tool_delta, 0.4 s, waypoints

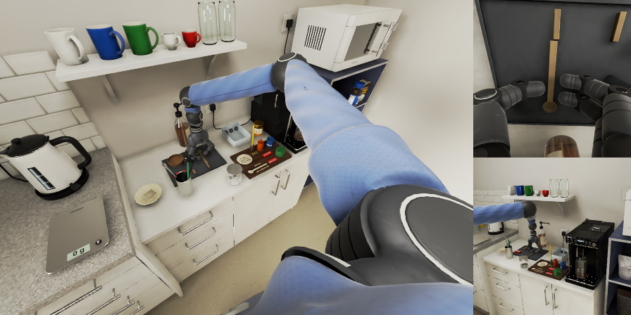R -199 728 767, 0 100 0, -85 0 -52, 21, tips 0 -22 159, 15 21 160, -15 21 160. Base. Head -34 44. Camera 744, 0 69 72, 100 0 0

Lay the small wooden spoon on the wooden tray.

R501499506500500500501t500500500i500500500m500500500 B500500500 E500500
